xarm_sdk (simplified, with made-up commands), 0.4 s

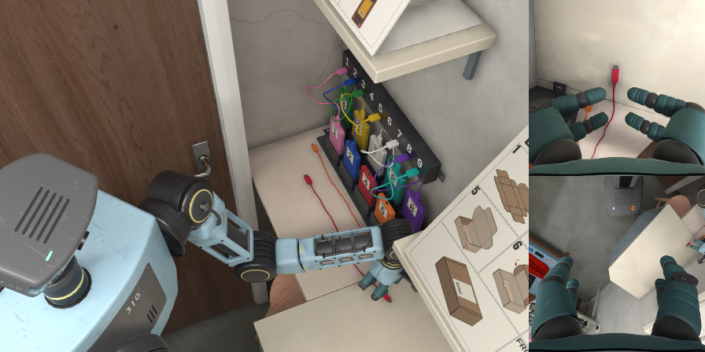R 331 -82 565, 0 0 -100, 0 100 0, 112, tips 19 -66 131, 19 66 131, -19 66 131, -19 -66 131. L 420 456 62, -3 1 -100, -34 -94 0, 22, tips 19 19 109, 19 -20 109, -19 -19 109, -19 19 109. Base. Camera 502 -124 1240, -34 50 -80, 87 49 -6
right.set_servo_cartesian([330.5, -81.6, 564.6, -179.9, -0.1, 180.0])
right.set_gripper_position(850)
right.move_thumb(18.6, -65.8, 131.2)
right.move_index(18.6, 65.7, 131.2)
right.move_middle(-18.6, 65.7, 131.2)
right.move_ring(-18.6, -65.7, 131.2)
left.set_servo_cartesian([420.2, 456.1, 62.3, -179.8, 1.7, -20.1])
left.set_gripper_position(171)
left.move_thumb(18.7, 19.1, 109.4)
left.move_index(18.6, -19.5, 109.0)
left.move_middle(-18.6, -18.8, 108.9)
left.move_ring(-18.6, 18.6, 108.8)
base.move(0.0, 0.0, 0.0)

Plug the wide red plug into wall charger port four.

right.set_servo_cartesian([330.7, -81.3, 564.6, -179.9, -0.2, 180.0])
left.set_servo_cartesian([397.3, 444.1, 62.6, -173.4, 0.0, -8.1])
left.set_gripper_position(172)
left.move_thumb(18.7, 19.1, 109.5)
left.move_index(18.6, -19.6, 108.9)
left.move_middle(-18.6, -19.1, 109.0)
left.move_ring(-18.6, 18.5, 108.7)
